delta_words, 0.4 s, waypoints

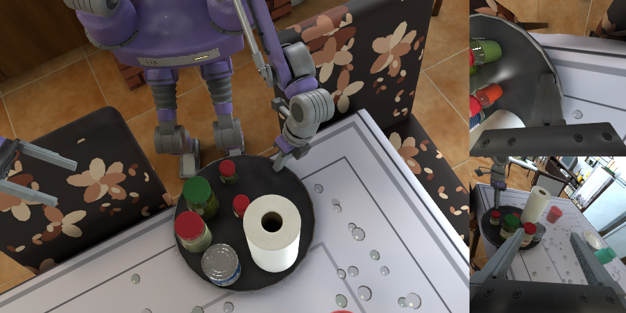R -396 789 315, 90 35 -26, -11 -40 -91, 80. L 1 1092 459, -30 95 -12, 76 31 58, 0. Camera 1133, -9 91 41, 100 10 0

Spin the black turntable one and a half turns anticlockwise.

R right 0 L left 77 down 4 away 34 tipaway 2 cw 12 tipright 7
